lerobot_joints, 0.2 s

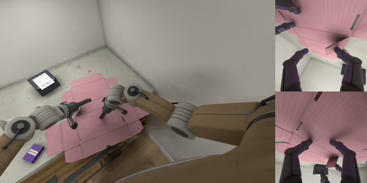R joints 29 -2 -32 66 -29 -62 -66, 484 -51 20, 37 22 -90, -60 80 -4, 48, tips 0 -33 146, 0 32 146. L joints 39 10 -49 65 -29 -33 -10, 545 48 63, 54 -43 -72, 15 89 -42, 73, tips 0 45 146, 0 -44 146. Torso joints 592. Base. Head -27 52. Camera 82 -34 655, 55 -28 -79, -46 -89 0
{"right_j1.pos": 29.0, "right_j2.pos": -1.8, "right_j3.pos": -31.8, "right_j4.pos": 65.7, "right_j5.pos": -28.5, "right_j6.pos": -62.2, "right_j7.pos": -66.4, "right_grip.pos": 38, "right_thumb_x.pos": 0.0, "right_thumb_y.pos": -32.7, "right_thumb_z.pos": 146.3, "right_index_x.pos": 0.0, "right_index_y.pos": 31.9, "right_index_z.pos": 145.6, "left_j1.pos": 39.0, "left_j2.pos": 10.4, "left_j3.pos": -49.2, "left_j4.pos": 64.8, "left_j5.pos": -28.9, "left_j6.pos": -33.5, "left_j7.pos": -9.8, "left_grip.pos": 58, "left_thumb_x.pos": 0.0, "left_thumb_y.pos": 45.1, "left_thumb_z.pos": 146.3, "left_index_x.pos": 0.0, "left_index_y.pos": -44.5, "left_index_z.pos": 146.5, "t1.pos": 591.8, "forward.pos": 0.0, "left.pos": 0.0, "turn_left.pos": 0.0, "pan.pos": -27.2, "tilt.pos": 51.8}

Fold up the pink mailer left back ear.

{"right_j1.pos": 29.2, "right_j2.pos": -1.5, "right_j3.pos": -33.6, "right_j4.pos": 64.7, "right_j5.pos": -26.6, "right_j6.pos": -61.6, "right_j7.pos": -66.5, "right_grip.pos": 38, "right_thumb_x.pos": 0.0, "right_thumb_y.pos": -32.8, "right_thumb_z.pos": 146.3, "right_index_x.pos": 0.0, "right_index_y.pos": 31.7, "right_index_z.pos": 147.7, "left_j1.pos": 39.8, "left_j2.pos": 5.0, "left_j3.pos": -53.6, "left_j4.pos": 59.3, "left_j5.pos": -21.6, "left_j6.pos": -38.0, "left_j7.pos": -11.5, "left_grip.pos": 56, "left_thumb_x.pos": 0.0, "left_thumb_y.pos": 43.7, "left_thumb_z.pos": 146.4, "left_index_x.pos": 0.0, "left_index_y.pos": -44.4, "left_index_z.pos": 146.5, "t1.pos": 591.4, "forward.pos": -0.1, "left.pos": 0.0, "turn_left.pos": 0.0, "pan.pos": -27.2, "tilt.pos": 51.8}
